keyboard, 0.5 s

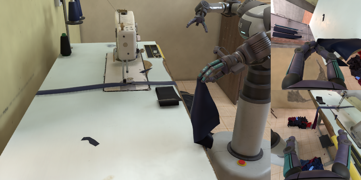R 312 336 1431, -29 44 -85, -95 -26 19, 83, tips 0 -50 96, 8 49 97, -8 49 97. L 176 292 676, -87 42 -27, 30 87 39, 0, tips 0 3 97, 8 -6 99, -8 -3 97. Camera 1232, 0 43 90, 100 1 0

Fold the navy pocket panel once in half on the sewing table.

L> a38 f47 w41 k12 e7
